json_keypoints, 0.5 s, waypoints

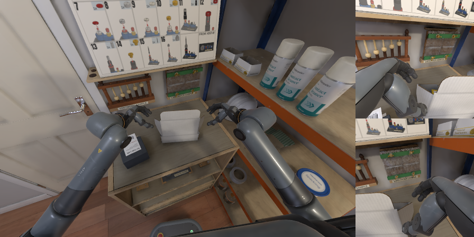R 528 -215 214, 25 62 -75, 94 -33 5, 62, tips 17 7 124, 27 86 125, 6 86 124, -13 40 66. L 546 75 215, 15 -65 -75, -98 -19 -3, 62, tips 17 -7 123, 27 -85 124, 6 -86 124, -13 -40 67. Base. Head -7 47. Camera 129 -9 653, 68 -8 -73, -12 -99 0
{"right": {"points": [498.2, -289.3, 304.0, 489.3, -201.8, 212.5, 567.0, -228.6, 216.4], "thumb": [16.7, 7.0, 123.5], "index": [27.1, 85.8, 124.9], "middle": [5.6, 85.8, 124.3], "ring": [-13.1, 40.5, 66.4]}, "left": {"points": [528.2, 152.4, 305.0, 505.9, 66.7, 214.2, 586.4, 82.4, 216.7], "thumb": [16.7, -7.3, 123.2], "index": [27.1, -85.5, 124.3], "middle": [5.6, -86.2, 124.4], "ring": [-13.1, -40.5, 66.8]}, "base": [0.0, 0.0, 0.000], "head": [-0.121, 0.819]}

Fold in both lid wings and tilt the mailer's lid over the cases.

{"right": {"points": [453.1, -274.4, 245.6, 494.8, -180.8, 170.6, 549.8, -242.8, 169.8], "thumb": [16.6, 7.1, 123.5], "index": [26.9, 85.5, 124.8], "middle": [5.6, 86.0, 124.3], "ring": [-13.2, 40.6, 66.3]}, "left": {"points": [480.0, 142.0, 249.6, 508.9, 44.0, 174.6, 570.8, 97.4, 173.3], "thumb": [16.8, -7.2, 123.1], "index": [27.5, -85.6, 124.4], "middle": [5.6, -85.7, 124.4], "ring": [-13.2, -40.4, 66.9]}, "base": [-0.1, 0.0, -0.001], "head": [-0.124, 0.817]}
